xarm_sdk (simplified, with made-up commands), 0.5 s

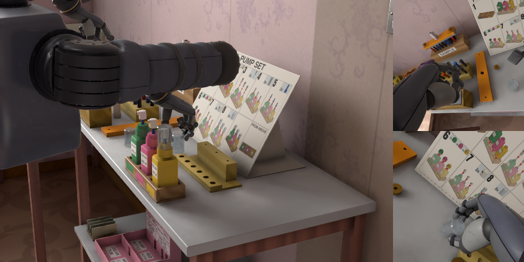R 546 93 867, 1 0 -100, 98 -21 1, 28, tips 15 26 124, 24 69 125, 7 69 125, -10 40 62, -21 39 56. L 441 331 1073, 0 0 -100, -100 -8 0, 0, tips 33 -78 95, 29 -110 121, 5 -41 64, -10 -38 59, -22 -37 55. Base. Camera -430 -1013 1413, 65 68 -34, 73 -68 1
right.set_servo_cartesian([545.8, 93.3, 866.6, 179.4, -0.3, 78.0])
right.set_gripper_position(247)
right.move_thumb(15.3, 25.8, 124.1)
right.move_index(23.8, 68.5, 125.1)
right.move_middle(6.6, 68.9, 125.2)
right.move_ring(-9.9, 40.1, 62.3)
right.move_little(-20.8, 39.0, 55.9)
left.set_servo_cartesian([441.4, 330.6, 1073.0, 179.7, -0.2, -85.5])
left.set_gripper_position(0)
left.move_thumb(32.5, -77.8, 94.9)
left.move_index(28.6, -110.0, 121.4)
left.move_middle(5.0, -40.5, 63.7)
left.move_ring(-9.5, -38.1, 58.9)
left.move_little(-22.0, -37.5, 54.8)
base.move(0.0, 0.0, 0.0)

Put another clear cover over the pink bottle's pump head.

right.set_servo_cartesian([518.7, 76.7, 942.0, 179.4, -0.3, 78.0])
right.set_gripper_position(117)
right.move_thumb(15.9, 39.0, 120.8)
right.move_index(23.0, 62.4, 123.6)
right.move_middle(6.4, 61.6, 122.9)
right.move_ring(-9.7, 41.0, 57.1)
right.move_little(-20.7, 39.3, 52.9)
left.set_servo_cartesian([441.3, 330.5, 1073.1, 179.8, -0.2, -85.5])
left.move_thumb(33.1, -78.5, 94.7)
left.move_index(28.6, -109.7, 121.3)
left.move_middle(5.0, -40.5, 63.6)
left.move_ring(-9.6, -37.6, 59.0)
left.move_little(-21.7, -37.7, 55.2)
base.move(-0.2, 0.0, 0.0)
